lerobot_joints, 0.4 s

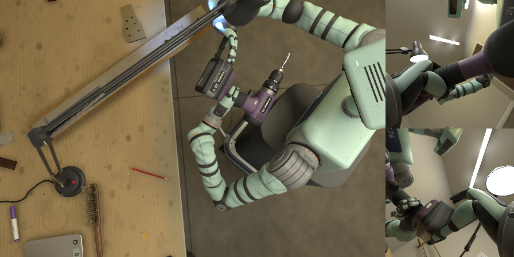R joints 77 18 -40 70 -45 86 56, 407 120 1238, -39 87 -30, -52 6 85, 81, tips 12 -12 103, 17 89 104, 4 89 105. L joints 12 40 9 133 144 -60 -35, 330 139 1162, 17 -90 -39, 0 40 -92, 0, tips 13 -37 99, 17 -42 102, 4 -38 98. Torso joints 273. Camera 271 436 1999, 10 -13 -99, -77 -64 1
{"right_j1.pos": 76.6, "right_j2.pos": 18.1, "right_j3.pos": -39.5, "right_j4.pos": 69.8, "right_j5.pos": -44.5, "right_j6.pos": 86.2, "right_j7.pos": 56.2, "right_grip.pos": 100, "right_thumb_x.pos": 12.3, "right_thumb_y.pos": -11.8, "right_thumb_z.pos": 102.7, "right_index_x.pos": 17.4, "right_index_y.pos": 89.1, "right_index_z.pos": 104.2, "right_middle_x.pos": 3.9, "right_middle_y.pos": 89.3, "right_middle_z.pos": 105.4, "left_j1.pos": 11.8, "left_j2.pos": 39.8, "left_j3.pos": 9.1, "left_j4.pos": 133.2, "left_j5.pos": 144.2, "left_j6.pos": -60.4, "left_j7.pos": -34.9, "left_grip.pos": 0, "left_thumb_x.pos": 12.9, "left_thumb_y.pos": -36.8, "left_thumb_z.pos": 98.7, "left_index_x.pos": 17.3, "left_index_y.pos": -41.9, "left_index_z.pos": 101.6, "left_middle_x.pos": 4.1, "left_middle_y.pos": -38.3, "left_middle_z.pos": 98.4, "t1.pos": 273.2}

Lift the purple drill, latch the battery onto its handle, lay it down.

{"right_j1.pos": 75.0, "right_j2.pos": 26.1, "right_j3.pos": -37.0, "right_j4.pos": 73.3, "right_j5.pos": -43.0, "right_j6.pos": 91.0, "right_j7.pos": 57.3, "right_grip.pos": 100, "right_thumb_x.pos": 12.3, "right_thumb_y.pos": -9.8, "right_thumb_z.pos": 103.4, "right_index_x.pos": 17.8, "right_index_y.pos": 88.5, "right_index_z.pos": 104.6, "right_middle_x.pos": 3.9, "right_middle_y.pos": 89.7, "right_middle_z.pos": 105.3, "left_j1.pos": 7.8, "left_j2.pos": 47.0, "left_j3.pos": 15.1, "left_j4.pos": 122.5, "left_j5.pos": 147.4, "left_j6.pos": -63.7, "left_j7.pos": -30.8, "left_grip.pos": 0, "left_thumb_x.pos": 18.7, "left_thumb_y.pos": -64.7, "left_thumb_z.pos": 80.2, "left_index_x.pos": 16.4, "left_index_y.pos": -22.3, "left_index_z.pos": 89.0, "left_middle_x.pos": 4.1, "left_middle_y.pos": -37.8, "left_middle_z.pos": 98.5, "t1.pos": 273.6}
